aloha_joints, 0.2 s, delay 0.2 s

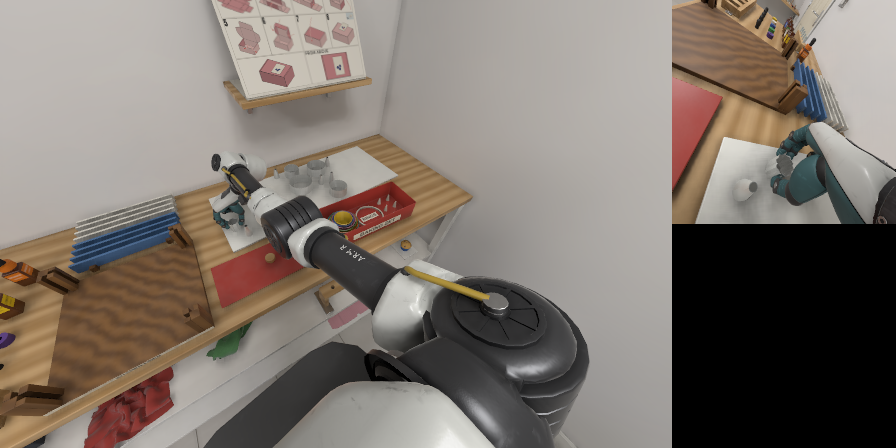R joints 67 -2 27 32 -75 -65, 673 -109 37, 0 0 -100, 45 89 0, 26, tips 15 27 124, 24 69 125, 6 68 125, -10 40 64, -21 39 58. Torso joints 359. Base. Camera 70 -53 608, 51 -43 -75, -63 -78 2
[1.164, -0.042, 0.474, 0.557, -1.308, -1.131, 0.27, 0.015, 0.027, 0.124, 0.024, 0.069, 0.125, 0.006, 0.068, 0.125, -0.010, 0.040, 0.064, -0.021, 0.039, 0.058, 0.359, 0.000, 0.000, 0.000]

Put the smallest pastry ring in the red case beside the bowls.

[1.103, -0.038, 0.679, 0.543, -1.434, -1.059, 0.12, 0.016, 0.039, 0.121, 0.023, 0.062, 0.124, 0.006, 0.062, 0.123, -0.010, 0.040, 0.061, -0.020, 0.039, 0.055, 0.359, 0.000, 0.000, 0.000]
